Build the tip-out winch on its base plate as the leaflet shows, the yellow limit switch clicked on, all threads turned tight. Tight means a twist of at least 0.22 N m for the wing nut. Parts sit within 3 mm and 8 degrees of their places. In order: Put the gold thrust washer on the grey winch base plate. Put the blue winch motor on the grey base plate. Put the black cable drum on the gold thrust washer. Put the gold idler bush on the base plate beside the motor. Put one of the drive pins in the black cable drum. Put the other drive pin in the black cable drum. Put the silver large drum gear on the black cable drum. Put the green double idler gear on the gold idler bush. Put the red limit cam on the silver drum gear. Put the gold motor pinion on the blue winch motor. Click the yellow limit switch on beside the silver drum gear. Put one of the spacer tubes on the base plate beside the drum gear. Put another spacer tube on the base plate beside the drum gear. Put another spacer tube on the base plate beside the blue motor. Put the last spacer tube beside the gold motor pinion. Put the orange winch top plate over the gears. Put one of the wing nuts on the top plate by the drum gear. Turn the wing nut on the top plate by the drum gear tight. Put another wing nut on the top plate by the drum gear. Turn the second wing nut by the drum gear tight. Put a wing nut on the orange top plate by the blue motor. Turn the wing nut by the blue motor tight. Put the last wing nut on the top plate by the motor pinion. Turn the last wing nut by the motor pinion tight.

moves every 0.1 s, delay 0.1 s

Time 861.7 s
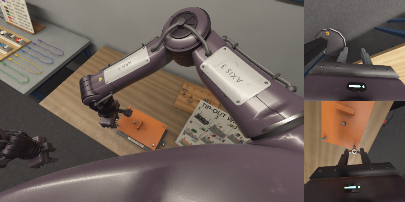C561 R458657304500600500487500401036e521547308 L388669269500600500453500588041e371554212 E490560

hold
hold
hold
hold
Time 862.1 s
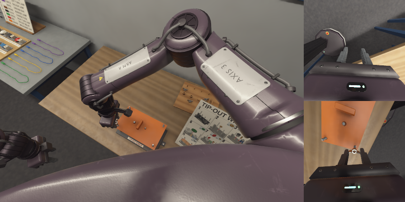C561 R457657304500600501486500401036e521548309 L388668269500600500453500588041e371554211 E490560

hold
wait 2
R502500499500499500500
R503500499
hold
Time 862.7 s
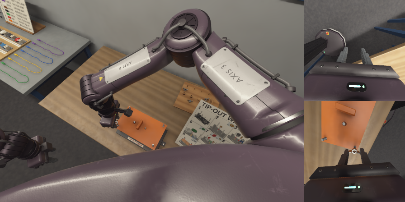C561 R458657304500600500487500401036e521548309 L388668269500600500453500588041e371554211 E490560

hold
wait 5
R501501498499500500500
R501502497
R502502498
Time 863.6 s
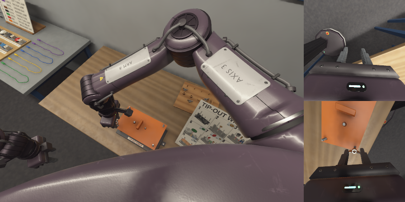C561 R458657304500600500487500401036e521549309 L388668269500600500453500588041e371554211 E490560

R502502499
R501503499
R501504499
R501505499
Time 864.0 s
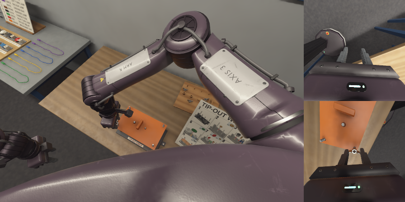C561 R458658304500600499487499401036e521550309 L388668269500600500453500588041e371554211 E490560

R501505499
R502505499e498508500
R502505499e500511500
R502504499e501511500
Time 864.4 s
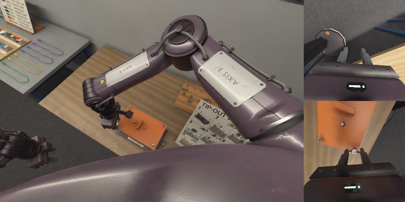C561 R458661303500600500487500401036e521551308 L388668269500600500453500588041e371554211 E490560

R502503499e498507499
Re498504499
hold
hold
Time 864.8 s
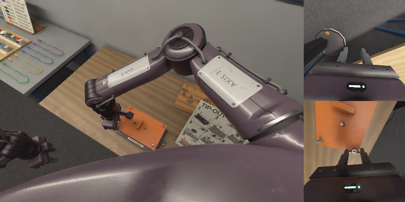C561 R458664303500600499487499401036e522555308 L388669269500600500453500588041e371554212 E490560

hold
R502499498500523500500
R501499498500546500500
R501499498500553500500
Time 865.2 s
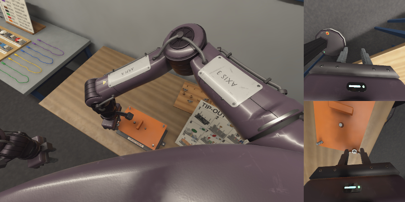C561 R458663303500600500474500404036e523556309 L388669269500600500453500588041e371554212 E490560

R501499498500553500500
R501499498500554500500
R501499498500550500510
R501499498500531500509
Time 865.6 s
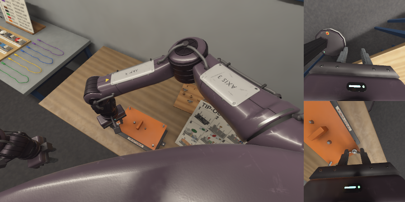C561 R458663303500600500417500444036e526565309 L388669268500600500453500588041e371554211 E490560

hold
hold
hold
hold
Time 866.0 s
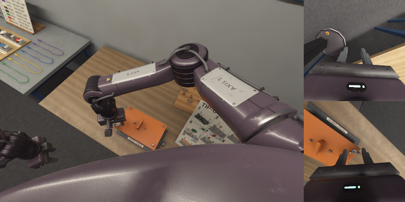C561 R458663303500600500402500478045e526567309 L388669269500600500453500588041e371554212 E490560

R502500500500500500500
hold
R501499499
hold
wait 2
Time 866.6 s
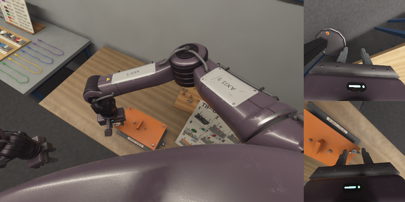C561 R458663303500600500402500478045e526567309 L388669269500600500453500588041e371554212 E490560

Re499504499
Re501511498
R502500498e502514497
R503503493e498508497
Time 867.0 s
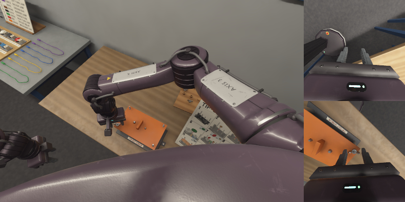C561 R458663303500600500402500478045e527569309 L388668269500600500453500588041e371554211 E490560

R503506486e495500498
R496504485500501500500e489498496
R488501487
R482499490
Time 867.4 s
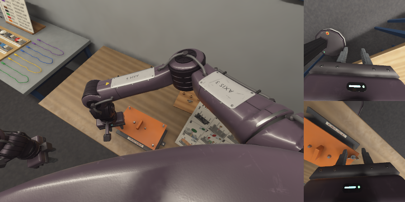C561 R456665298500600500402500479045e526570308 L388668269500600500453500588041e370554211 E490560

R481499493
R484499499500501500500
R489499505
R493500516
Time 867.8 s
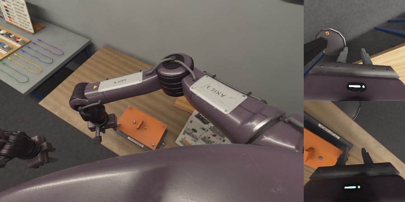C561 R448665297500600499402500480045e518571304 L388668269500600500453500588041e371554212 E490560

R495500526
R500499524
R506499517501501501500
R514499509
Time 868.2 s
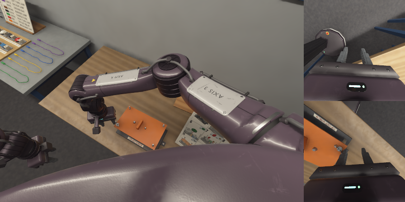C561 R447665306500600499402500480044e515570302 L388668269500600500453500588041e371554212 E490560

R521499504
R521499500500501500500
R517499495
R511500482
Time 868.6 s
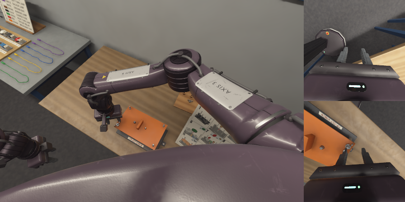C561 R454665308499600500402499482044e523569306 L388668269500600500453500588041e371554211 E490560

R508500471
R503500472
R496499481500501499500
R487499490
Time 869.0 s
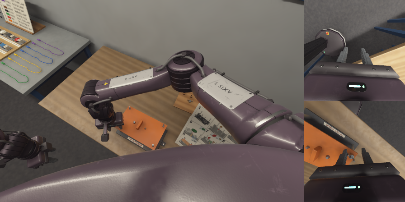C561 R455665298500600500402500482045e525571307 L388668269500600500453500588041e371554211 E490560

R481499494
R483499499500501501500
R487499504
R492500517
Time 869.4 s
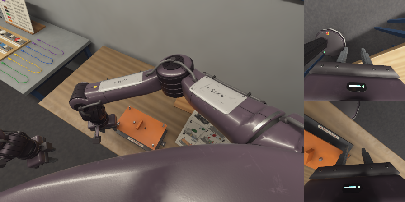C561 R448665297500600500401500484045e518571303 L388668269500600500453500588041e371554211 E490560

R496499527
R502499525500501500500
R507500517
R514500509
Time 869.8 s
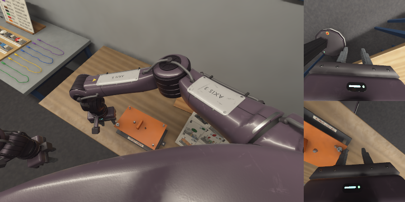C561 R447665306500600499401500485044e516570302 L388668269500600500453500588041e371554212 E490560

R521499504
R521499499501501500500
R517499495
R511499482
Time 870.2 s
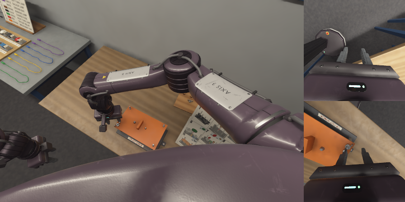C561 R454665308500600500401500486044e523570306 L388668269500600500453500588041e371554211 E490560

R507500471
R502500473
R496499482500501500500
R488499490
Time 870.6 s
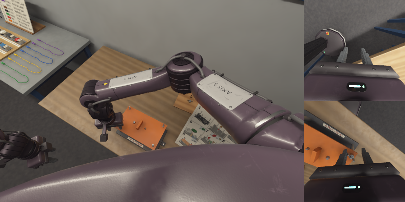C561 R455665299500600500401500486045e524572307 L388668269500600500453500588041e371554211 E490560

R481499494499501500500
R483499500
R487499505
R493500517
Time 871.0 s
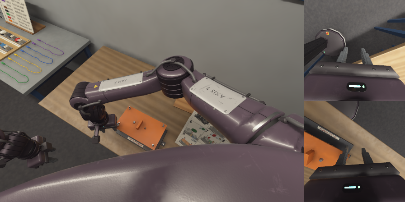C561 R448665298500600499401500487045e518572303 L388668269500600500453500588041e371554211 E490560

R497499527501501500500
R503499526
R507499517
R515500508500501501500
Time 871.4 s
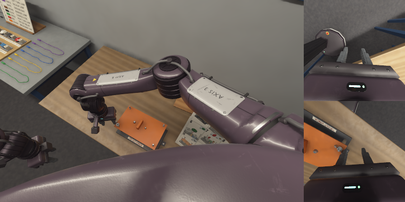C561 R447665307501600500401500488044e516571302 L388668269500600500453500588041e371554212 E490560

R521500503
R521500498
R517500494
R511500482e503499502
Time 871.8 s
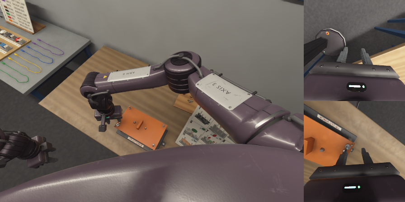C561 R454665308499600500401499489044e523571306 L388668269500600500453500588041e371554211 E490560

R506499471500501499500
R501499473
R494499481
R487499490
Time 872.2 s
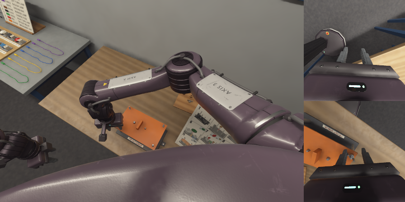C561 R455666299500600500400500490045e524572306 L388668268500600500453500588041e371554211 E490560

R482500495500501501500
R483500501
R487499506
R493499518500501500500
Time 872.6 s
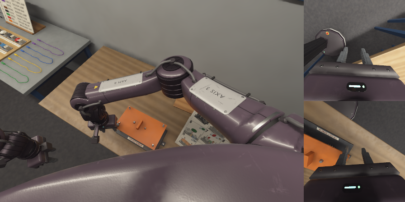C561 R448666298500600500400500491045e518572303 L388669269500600500453500588041e371554212 E490560

R498499528
R504499525
R508499516
R516499508
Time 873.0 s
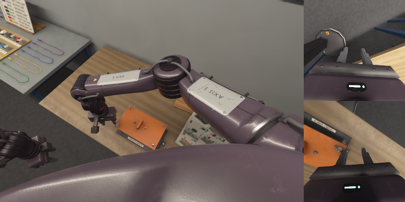C561 R447666307500600499400500492044e516571302 L388669269500600500453500588041e371554212 E490560

R522499503501501500500
R520499498
R516499493
R510500481
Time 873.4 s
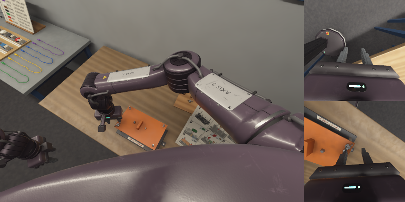C561 R454666308500600500400500493044e523571306 L388668269500600500453500588041e371554211 E490560

R505500471499501500500
R500500473
R497499483
R503499502
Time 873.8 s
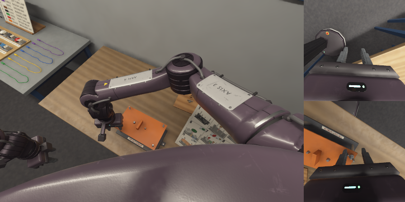C561 R455666299500600500400500494045e524572306 L388668269500600500453500588041e371554211 E490560

R512500517
R512500517
hold
hold
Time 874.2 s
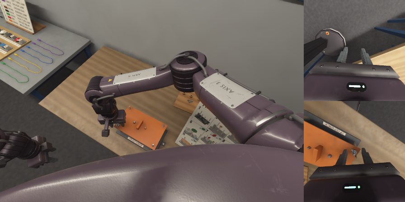C561 R458666304500600499400500494045e527572308 L388669269500600500453500588041e371554212 E490560

R501499497501500500460
R501499498501500500460
R501499499500500500460
hold
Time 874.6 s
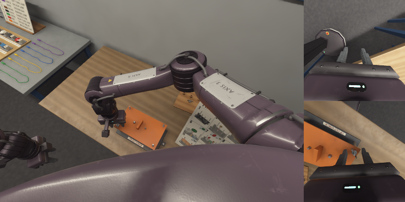C561 R458666303500600500400500494045e527572308 L388669269500600500453500588041e371554211 E490560

R502499500500500500465
hold
hold
hold
hold
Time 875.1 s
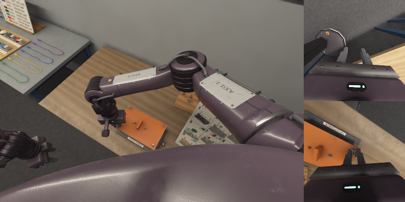C561 R458666303500600500400500494015e527572308 L388669269500600500453500588041e371554212 E490560

hold
R501499500500514500500
R501499500500529500500e498503498
R501499500500534500500e497499499
R502499500500534500500
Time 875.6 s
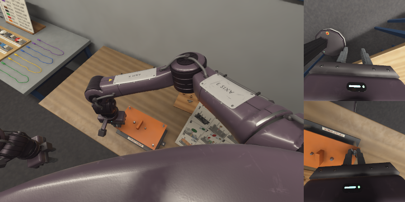C561 R457666304500600499401500515015e527573308 L388669269500600500453500588041e371554212 E490560

R502499499501533500500e498497500
R502499499501533500500
R502499499500534500500e497499499
R502499499500533500500e497498499
